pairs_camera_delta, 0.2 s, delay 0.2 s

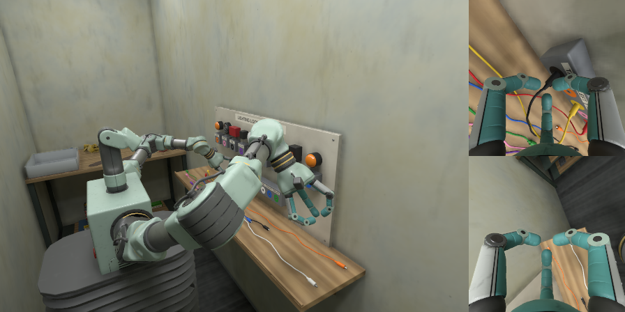R 209 154 646, 53 85 -4, -67 45 59, 23, tips 0 -19 133, 17 9 133, -17 9 132. L -34 90 1467, 61 62 50, 66 -74 11, 22, tips 0 18 132, 17 -9 132, -17 -10 133. Base. Camera 640, -4 -95 -31

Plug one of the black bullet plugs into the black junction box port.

R: position x=+1 y=+0 z=+0 grip=+1 thumb thumb_x=+0 thumb_y=+0 thumb_z=+0 index index_x=+0 index_y=+1 index_z=+0 middle middle_x=+0 middle_y=+0 middle_z=+0 | L: position x=-9 y=-5 z=-7 grip=+2 thumb thumb_x=+0 thumb_y=+3 thumb_z=+2 index index_x=+0 index_y=+0 index_z=+0 middle middle_x=+0 middle_y=+1 middle_z=+0 | base forward=+0 left=+0 turn_left=+0.0
